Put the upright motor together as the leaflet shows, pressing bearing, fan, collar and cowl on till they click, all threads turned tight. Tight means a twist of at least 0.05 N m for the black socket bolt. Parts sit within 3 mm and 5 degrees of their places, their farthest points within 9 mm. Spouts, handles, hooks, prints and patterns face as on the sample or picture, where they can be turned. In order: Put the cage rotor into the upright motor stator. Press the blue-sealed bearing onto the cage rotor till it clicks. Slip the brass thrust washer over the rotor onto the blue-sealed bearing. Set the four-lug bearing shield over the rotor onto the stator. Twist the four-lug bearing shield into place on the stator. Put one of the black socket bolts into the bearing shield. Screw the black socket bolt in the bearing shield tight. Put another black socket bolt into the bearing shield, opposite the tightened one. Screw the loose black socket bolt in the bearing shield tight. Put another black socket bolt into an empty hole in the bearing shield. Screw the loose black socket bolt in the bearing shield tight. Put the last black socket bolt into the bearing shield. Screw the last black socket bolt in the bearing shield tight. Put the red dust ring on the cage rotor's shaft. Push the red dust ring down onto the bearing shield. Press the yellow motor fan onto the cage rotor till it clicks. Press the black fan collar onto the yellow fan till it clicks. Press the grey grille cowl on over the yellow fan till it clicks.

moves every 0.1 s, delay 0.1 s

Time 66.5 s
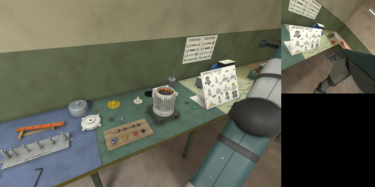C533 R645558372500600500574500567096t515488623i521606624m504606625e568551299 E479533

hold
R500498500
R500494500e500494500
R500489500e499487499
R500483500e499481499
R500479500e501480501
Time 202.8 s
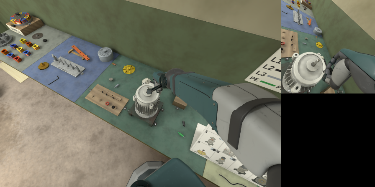C558 R521632340500600499482501598000t518537606i519554609m507544565e543530239 E558558

R499513500t500506497
R499507500
hold
hold
hold
hold
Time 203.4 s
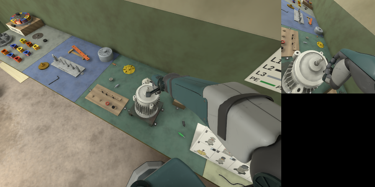C558 R520637341500600500481500598000t518537606i519554608m507545564e542532244 E558558

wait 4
R506501503500501500500
R511502506500503500500
R514502508500503500500
R514502508500503500500
R514504507500503500500
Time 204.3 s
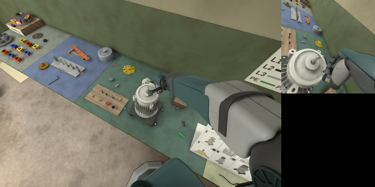C558 R524638343500600500484500599000t518537606i519554608m507545564e543532245 E558558

R512506507500503500500
R508509505
R504510502
R502506500
hold
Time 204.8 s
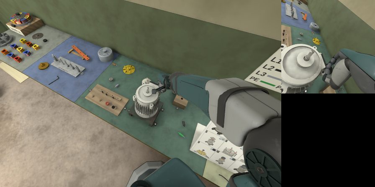C558 R528642346500600500488500599000t518537606i519554608m507545564e544534249 E558558

hold
Rt500504498m500500499
R500500500i501496498m500499500
Rt500503498m500499501
Rm500500502
Rm500500502
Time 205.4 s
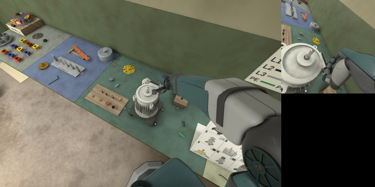C558 R529642346500600500488500599000t518537607i519554609m507544564e544534249 E558558

hold
hold
R500501500
R501502501
R501503502
R501503502
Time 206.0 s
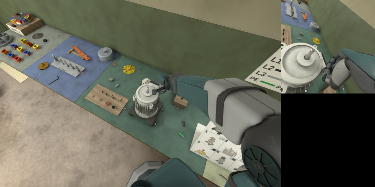C558 R529643346500600500488500599000t518537606i519554608m507544565e544535250 E558558

R501502501
R501502501
R500502500
R500503499
R500502499
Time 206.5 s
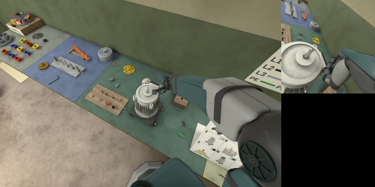C558 R529644347500600500488500599000t518537606i519554608m507544565e544535251 E558558

hold
hold
hold
hold
hold
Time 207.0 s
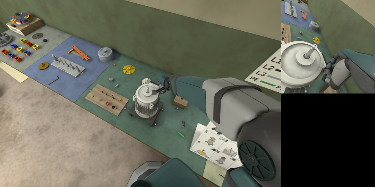C558 R529645347500600500488500599000t517537606i519554608m507544565e544535251 E558558

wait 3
R500502499t501504498
R500504499
R500505499
R500504499
hold
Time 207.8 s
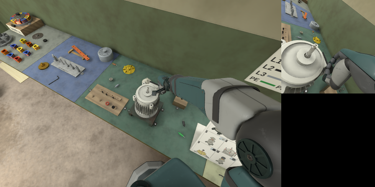C558 R529646347500600500488500599000t517537606i519554608m507544565e544536252 E558558

R500501499t501505498
Ri501495497m500500499
Rt501506497m500501498
Rt501505498i501496498
Rt500501499i500499499m500500501
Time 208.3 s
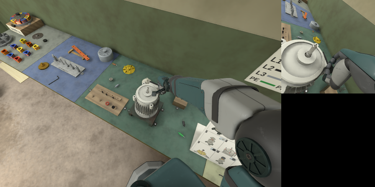C558 R529646346500600500488500599000t517537607i519554608m507545564e544536252 E558558

Rt500499500i500501500
Rt500496500i499503500
Rt500494501i499505500
Rt500495500i499507500m500499504
Rt500499500i499505500m500500506
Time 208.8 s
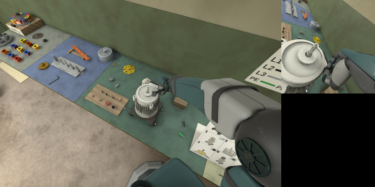C558 R529647346500600500488500599002t517534607i519557608m507545565e544536252 E558558

Ri499502500m500500506
Rm500500505
Ri500499500m500500502
Rm500500502
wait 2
R502500500500501500500
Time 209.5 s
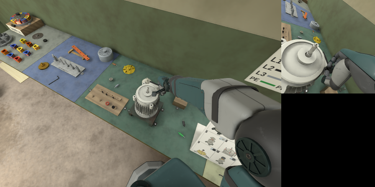C558 R529647346500600500488500599005t517533607i518561608m507544574e544536252 E558558

R505499499
R506499499500501500500
R505499499
hold
hold
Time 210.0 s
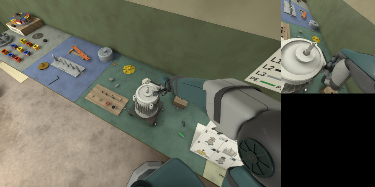C558 R531646346500600500490500599005t517533607i518561608m507544574e544536252 E558558

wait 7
R500500504
R500500508
R497500507
R493500502500499500500
R490499499500498500500
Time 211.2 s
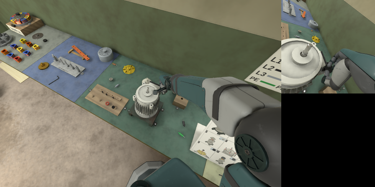C558 R531646348500600500490500599006t516532607i518561608m507544574e544537253 E558558

R489500498500498500500t504502499
R494500491
R500500485t504503498
R506500487500501500500
R508500495t501500500
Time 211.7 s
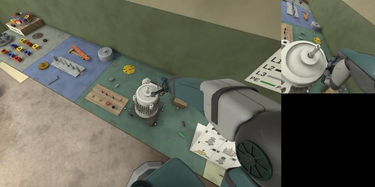C558 R528646344500600500487500599004t518533606i518561608m507544574e544535250 E558558

R510501499499502500500t499500500
R510501500499502500500t499499501i501495498
R505500508i501495498
R500500516
R495500513i500499499
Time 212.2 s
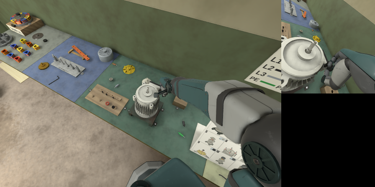C558 R531646345500600500490500599004t518533606i518561608m507544574e544535251 E558558

R493500504500499500500i500501500
R491499500501498500500t501502499
R490500499501498500500
R494500492t502502498
R499500485t503503498
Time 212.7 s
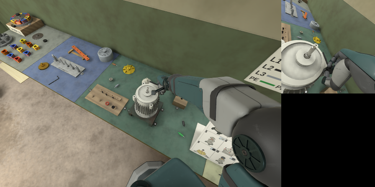C558 R528647348500600500488500599006t516531607i518561607m507544574e543537253 E558558

R505500487t501502499
R509500494500501500500
R511501499499502500500t500499500
R510501501499502500500t499499501i500495499
R505500508i500495499
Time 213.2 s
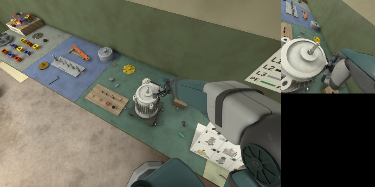C558 R530646344500600500489500599005t518534606i518564608m507544574e544535250 E558558

R500500516
R495500513i500499500
R493500504500499500500i500501500
R491499499501498500500
R490500498501498500500t504502499
